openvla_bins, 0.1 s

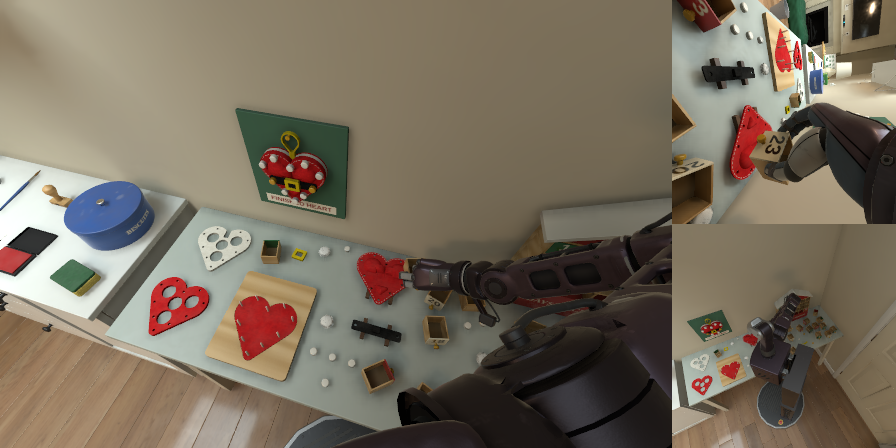R 190 122 690, -1 5 100, -100 1 -1, 41, tips 13 13 105, 20 66 105, 5 66 105, -9 36 47, -18 35 43. Base. Head -26 52. Camera 1522, 0 -62 -78

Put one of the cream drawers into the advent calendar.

128 128 128 128 128 128 83 128 128 128 128 128 128 128 128 128 128 128 128 128 128 128 109 112 122 128 128
